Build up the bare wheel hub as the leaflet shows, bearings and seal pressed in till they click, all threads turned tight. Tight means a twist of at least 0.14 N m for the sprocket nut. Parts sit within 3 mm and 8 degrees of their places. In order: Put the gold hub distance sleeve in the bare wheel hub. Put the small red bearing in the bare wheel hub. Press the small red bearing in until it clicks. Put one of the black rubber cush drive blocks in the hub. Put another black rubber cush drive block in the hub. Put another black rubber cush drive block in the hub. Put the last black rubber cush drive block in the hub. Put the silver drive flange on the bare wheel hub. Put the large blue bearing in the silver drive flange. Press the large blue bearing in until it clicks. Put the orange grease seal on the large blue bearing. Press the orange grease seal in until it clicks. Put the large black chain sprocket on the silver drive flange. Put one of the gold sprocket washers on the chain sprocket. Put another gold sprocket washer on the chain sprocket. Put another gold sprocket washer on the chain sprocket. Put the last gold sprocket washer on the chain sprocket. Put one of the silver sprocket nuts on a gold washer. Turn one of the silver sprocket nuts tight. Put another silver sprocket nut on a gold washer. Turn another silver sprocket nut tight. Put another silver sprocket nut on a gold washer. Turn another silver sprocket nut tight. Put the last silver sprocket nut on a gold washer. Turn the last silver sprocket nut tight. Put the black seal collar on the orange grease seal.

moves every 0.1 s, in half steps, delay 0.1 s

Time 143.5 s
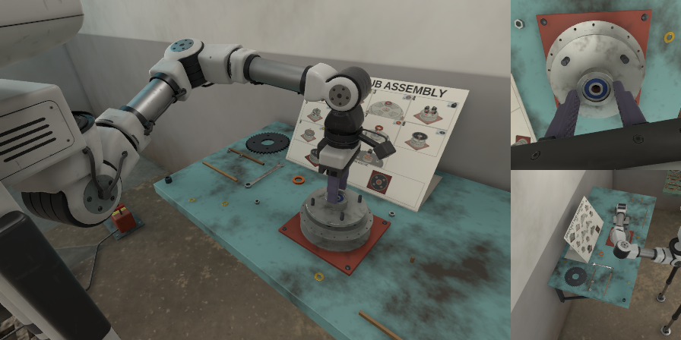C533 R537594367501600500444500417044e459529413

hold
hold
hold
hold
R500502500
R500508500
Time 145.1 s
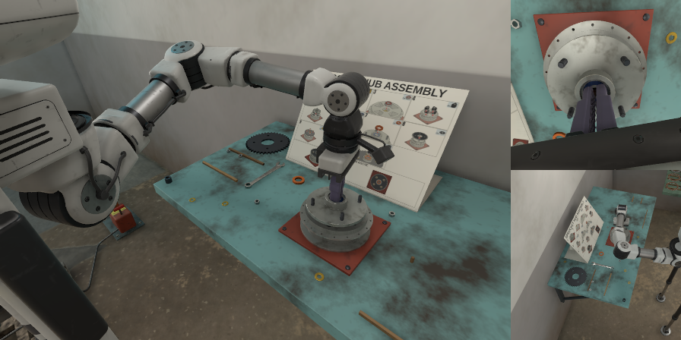C533 R537596367501600500444501417004e459531413

hold
R502520501
R502506501
R500490500
R500478500
R500478500
hold
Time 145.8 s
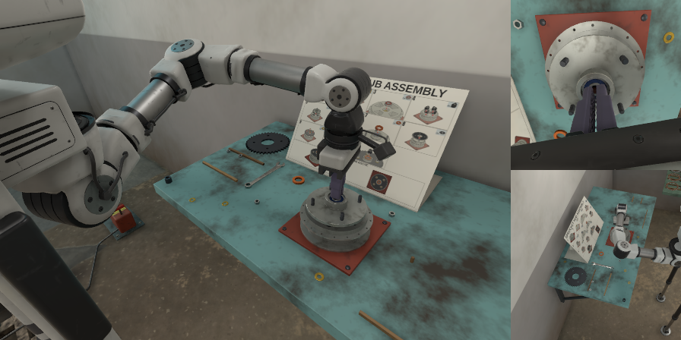C533 R537593367501600500444501417004e459529413

hold
hold
hold
R496486512500498500540
R493474530500498500540
R484480559500498500540
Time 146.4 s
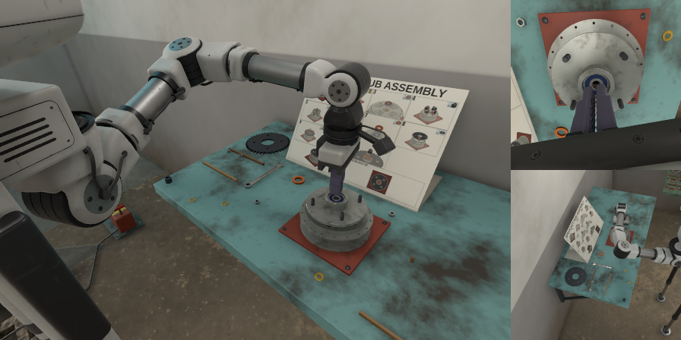C533 R536591370500600500444500417004e457528413

R475498584500498500540
R470514598500498500540
R469522599500498500526
R470528598
R471532596500498500500
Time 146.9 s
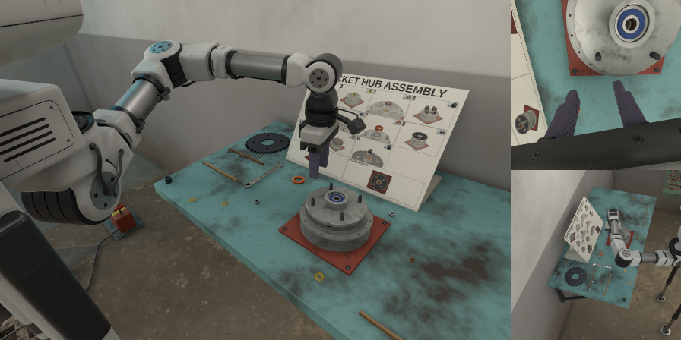C533 R529594393501600500446500416051e442531419

R472536594
R474544591500498500500
R476554583502498501500
R478564570
R486562547500498500500
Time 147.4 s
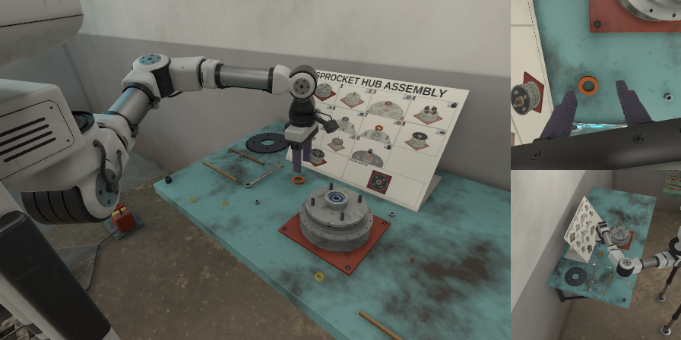C533 R523606415500600500447500415051e433538423

R492552523500498500500
R498530508
hold
hold
hold
R501516498
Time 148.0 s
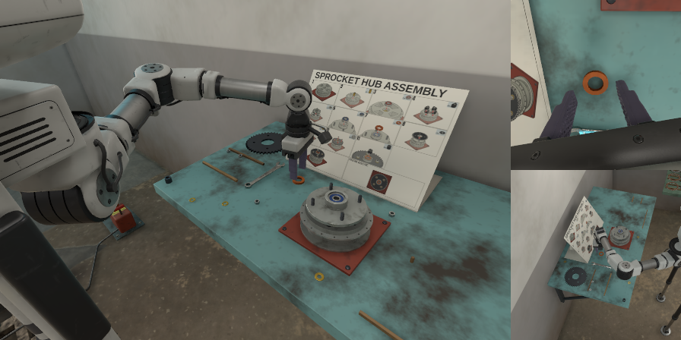C533 R522613418500600500448500415051e432542423

R501530498
R501534498
R500524500
R500514500
hold
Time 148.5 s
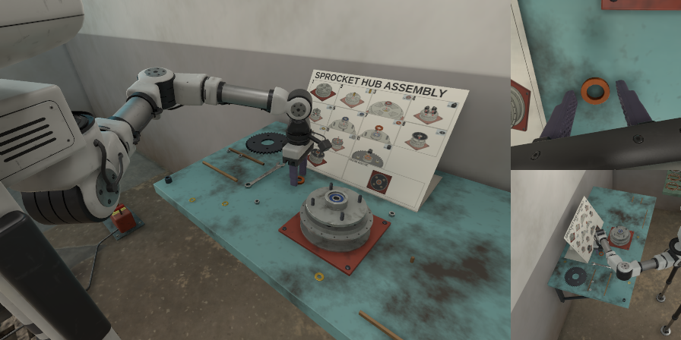C533 R522619418500600500448500415051e433545424

hold
hold
R500500500500500500482
hold
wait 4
R500488500
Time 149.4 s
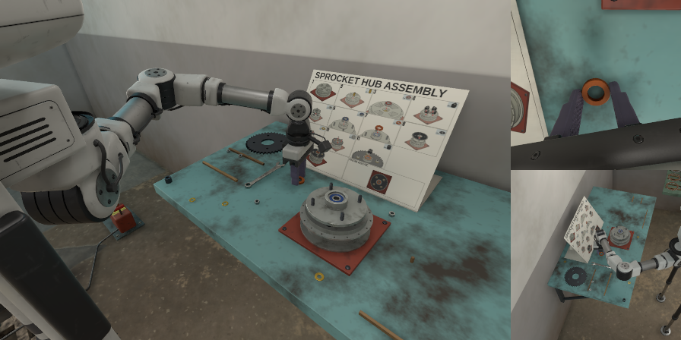C533 R522619418500600500448501415034e433545424

R501466498
R504440488
R509418471
R515412447
R522420425
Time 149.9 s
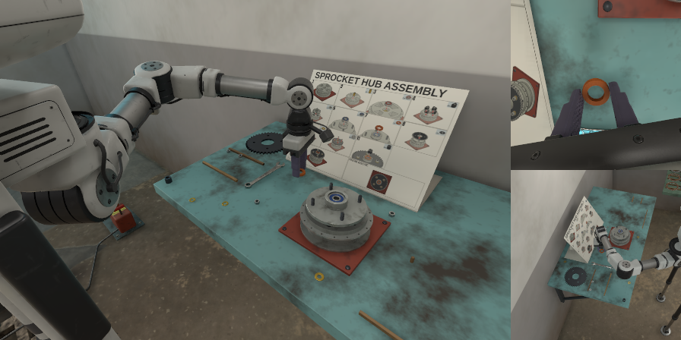C533 R523606414500600500448501415034e434537422

R528436410500500500500
R531450401
R531460396
R530468394
R533474393
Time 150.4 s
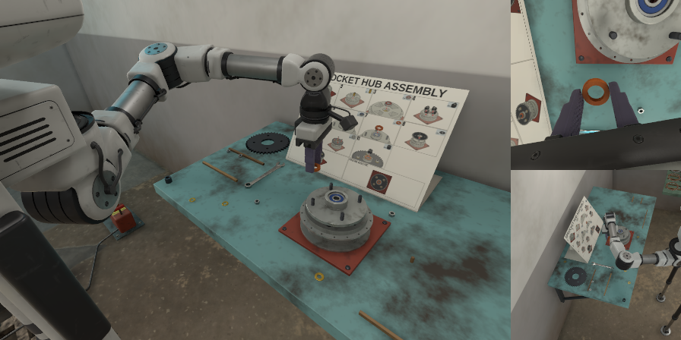C533 R530592390500600501448501415034e446529417

R532484390
R527500408
R518520437
R509526466
R505518487
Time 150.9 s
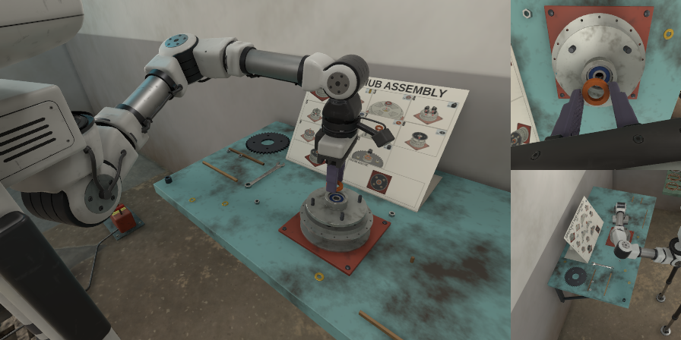C533 R536591368500600501448501415034e458527412

hold
hold
hold
R499504502
R499508502500502500500
R500510500500512500500
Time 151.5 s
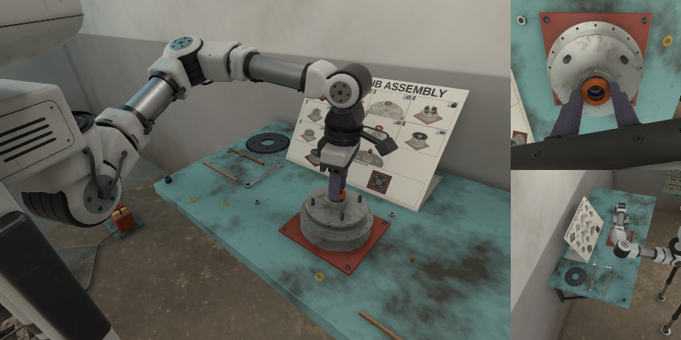C533 R537593367500600500448500415035e459528413

R500510500500524500500
R500508500500530500500
R500508500500528500500
R500504500500518500500
R500502500500508500500
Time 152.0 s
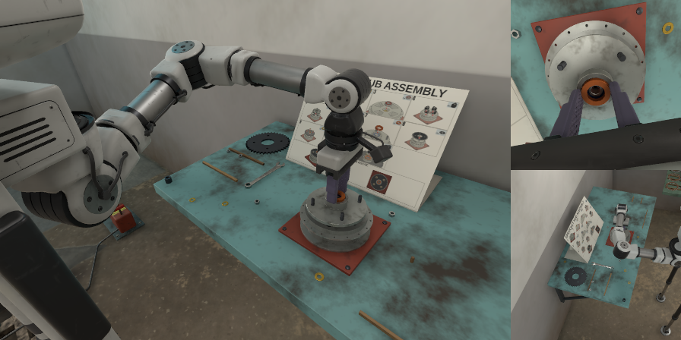C533 R537595367501600500432501427036e459531413

hold
hold
R500502500500500500508
hold
hold
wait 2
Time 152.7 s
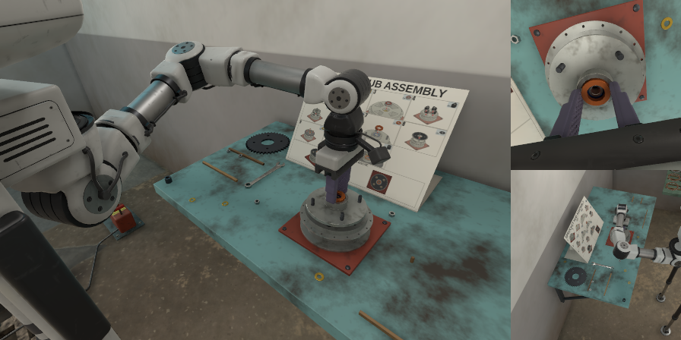C533 R537595367501600500430501429043e459531413

hold
R500496500
R500486500
R500484500
R500490500
hold
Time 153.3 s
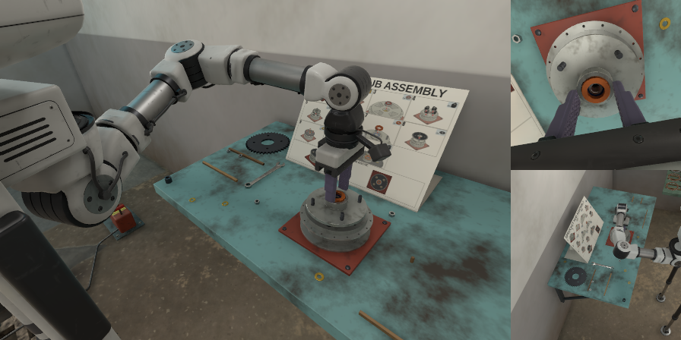C533 R537593367501600500430501428044e459530413

hold
R500500500500500500472
hold
hold
hold
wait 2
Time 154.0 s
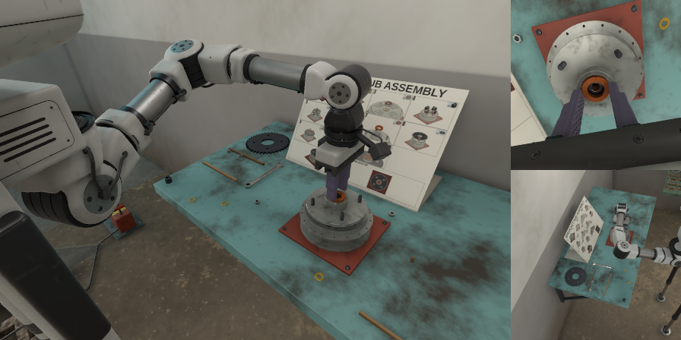C533 R537593367501600500430501428018e459530413

hold
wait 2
R500504500
R500510500
R500514500
R500514500
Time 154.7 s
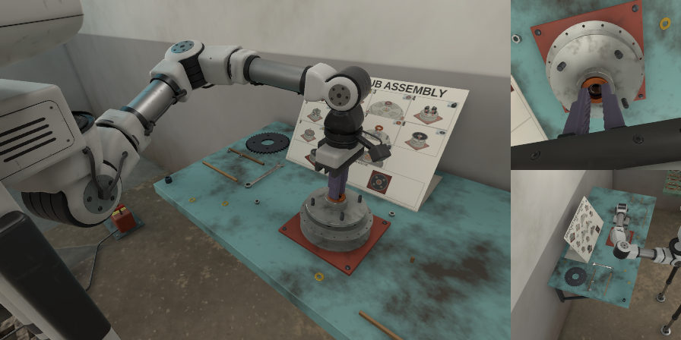C533 R537594367501600500430501428016e459530413

R500518500
R500524500
R500528500
R500532500
hold
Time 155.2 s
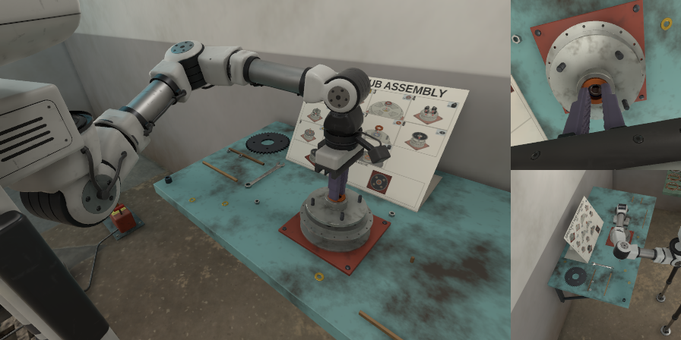C533 R537595367501600501430501428015e459531413

hold
R500518500
R500504500
R500494500
R500484500
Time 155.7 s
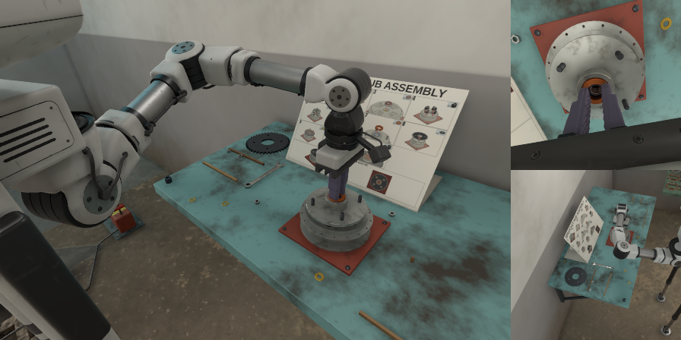C533 R537594367500600500430500428016e459530413

R500484500
R500492500
hold
hold
R497476510500498500540
R490456527500496500540
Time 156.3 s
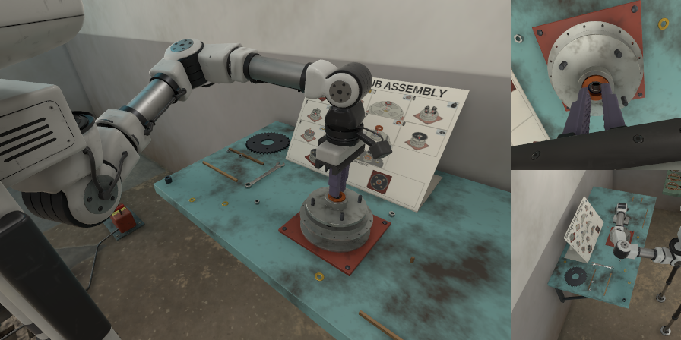C533 R537592367501600500430501428016e458529413

R478454558500492500540
R466470588500490500540
R458492607500488500540
R456508611500486500540
R456518611499486502500
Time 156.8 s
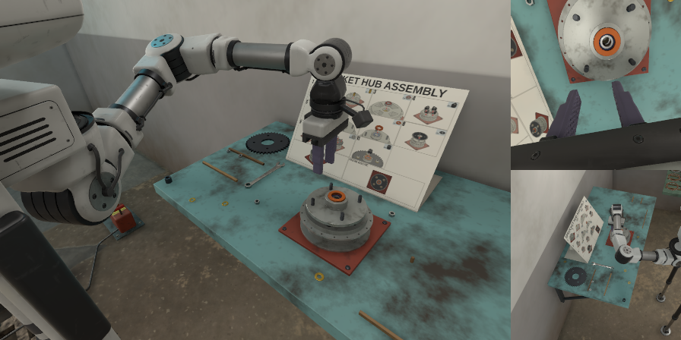C533 R529585386501600500436501423055e442527418

R456520611499486502500
R456522611500486500500
R456522611500484500500
R457522609502484501500
R459522610502484501500
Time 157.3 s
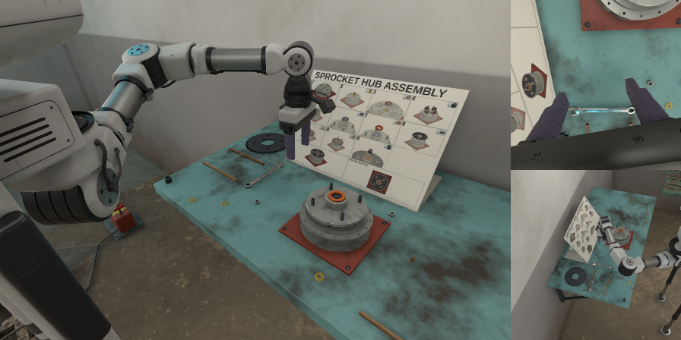C533 R519590414501600500447500415074e427532421

R459522610502484501500
R456522611500484500500
R457522609500484500500
R456524611500484500500
R459526610502486501500
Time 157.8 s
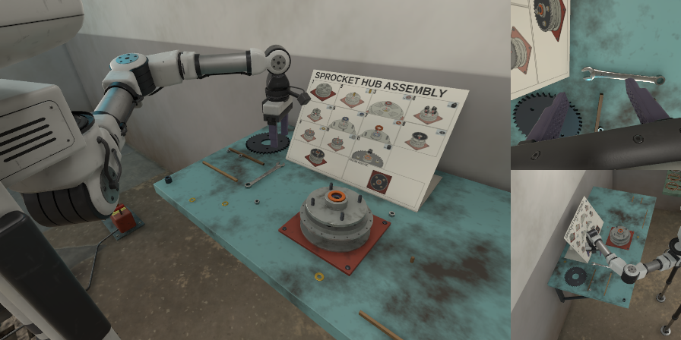C533 R508595442500600500459500409074e419537423

R458532607503486499500
R462546600503488499500
R465558590500490500500
R479564561500492500500
R489558533
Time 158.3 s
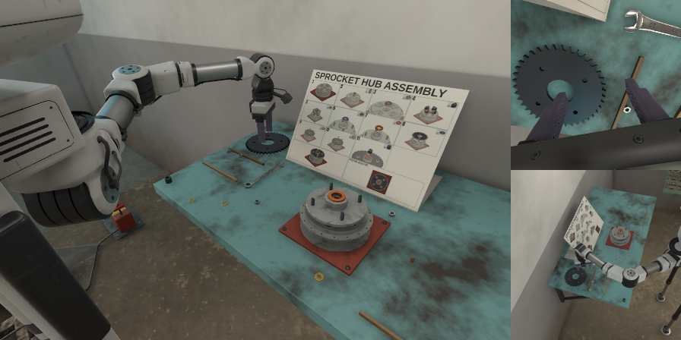C533 R498606468500600499470500405074e419545424

R496536512
R498512504502498501500
hold
R501500498
hold
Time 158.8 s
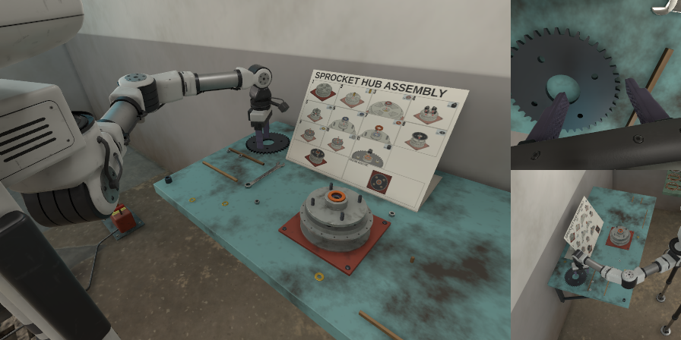C533 R497612470500600500472500404074e419547424

R501510498
R500524496
R500534496
R499530497
R501518498
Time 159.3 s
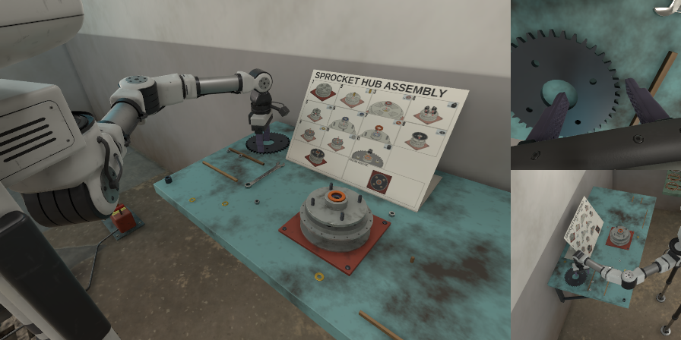C533 R497617469500600500472500404074e419550425

hold
R500502500
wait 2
R500500500500500500460
R500500500500500500460
R500500500500500500460
hold
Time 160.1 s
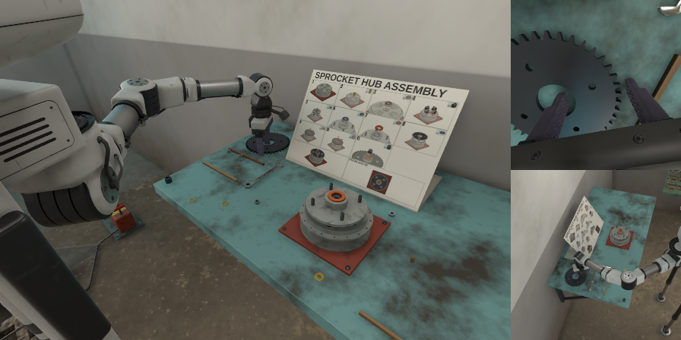C533 R497619469500600500472500404074e419550425

hold
R500500500500500500460
R500500500500502500490
R500500500500502500490
R500488500500500500490
R499464497
R496436486
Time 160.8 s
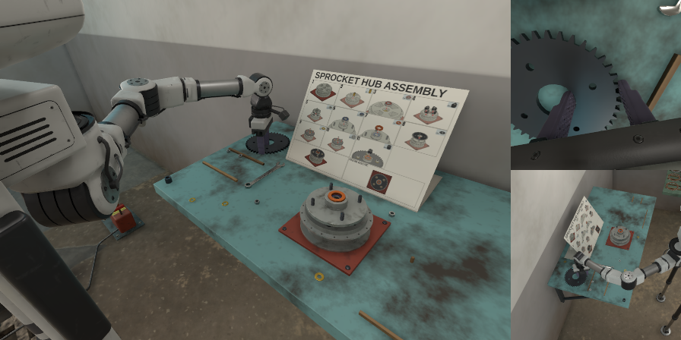C533 R497618469499600499472499404056e419550425

R492416468
R485416447
R481436426
R484456412
R495466404e460480490
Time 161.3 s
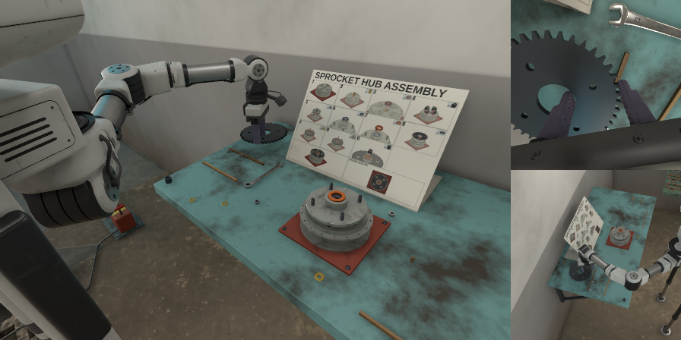C533 R493602455500600499472499404056e409539422

R508468404501504498500e472484492
R517470405502508496500e488480493
R525470407503518499500
R531470405503530499500
R534470407503544499500
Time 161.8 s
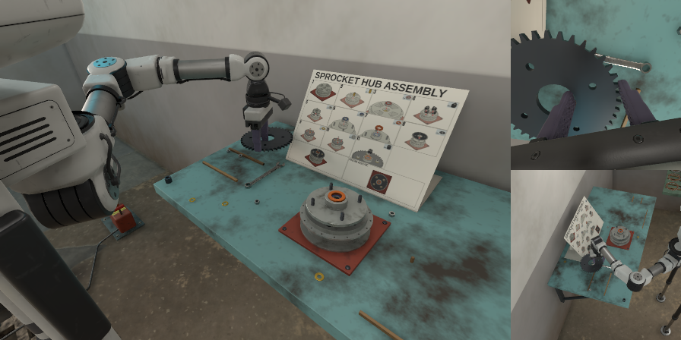C533 R498596431500600499460499408056e408535421

R536470408504552497500
R538470412503556499500
R538470412501558498500
R538472412501560498500
R538472412502562496500
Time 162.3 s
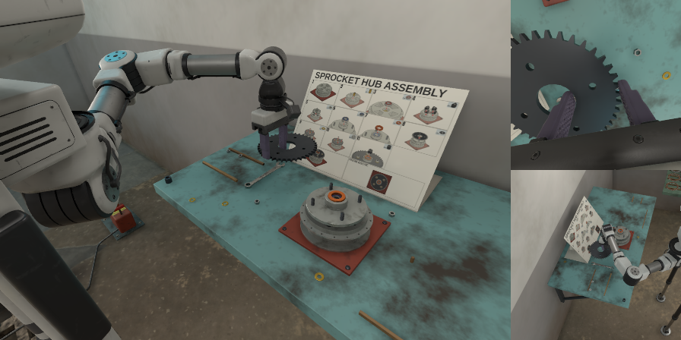C533 R507590408499600499421499438056e418533422

R540472413502564496500
R540470413502564496500
R541474411501560498500
R539478410501558498500
R539488410502554496500
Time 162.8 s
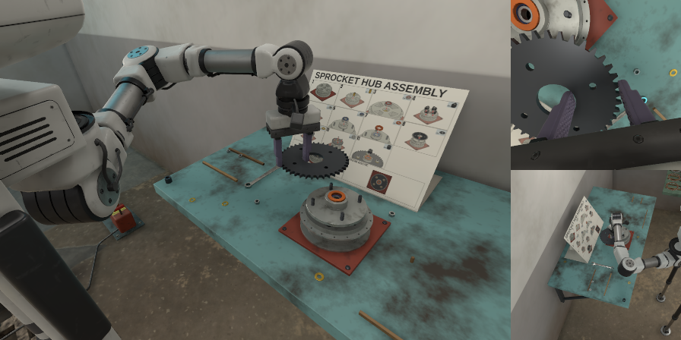C533 R517585385499600500401499489056e435532421

R540502413500550496500
R533520427500542496500
R520538454499530497500
R510536478499518497500
R503518495
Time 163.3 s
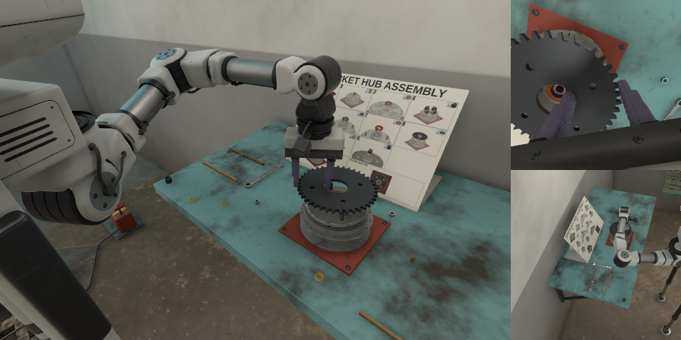C533 R524591370499600501402499522056e448535419

R501500498
hold
R500494500498500495500
hold
hold
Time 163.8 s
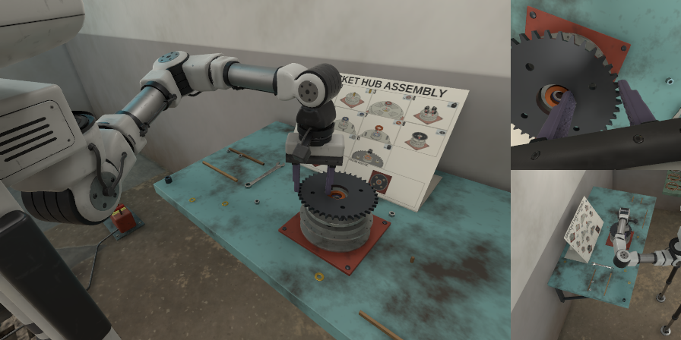C533 R524592370500600500403500523056e448536419

R501500498500500496500
R503506499499500493500
R503508499
R500504500
R500500500
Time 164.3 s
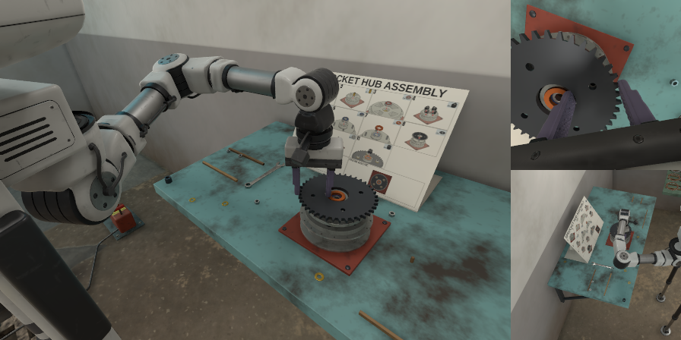C533 R524595370501600500403501523056e448537419

R500498500
hold
hold
R500502500502500501510
R500502500502500501507
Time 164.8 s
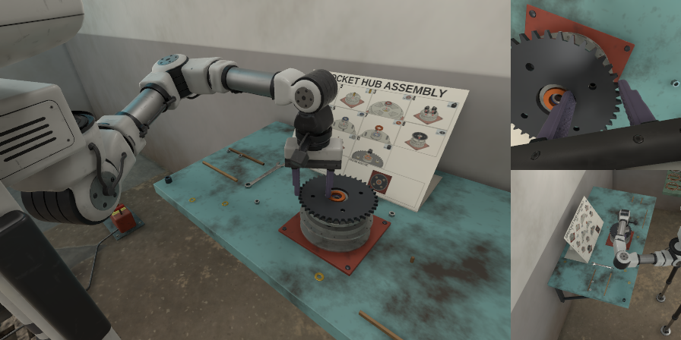C533 R524595370502600500403502523056e448537419

hold
hold
hold
hold
R500498500
R500490500
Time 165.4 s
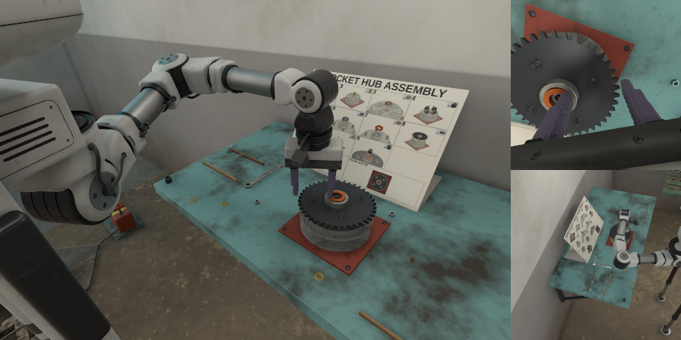C533 R524595370502600501403502523063e448537419

R500488500
R500492500
hold
hold
R500482491499498502468
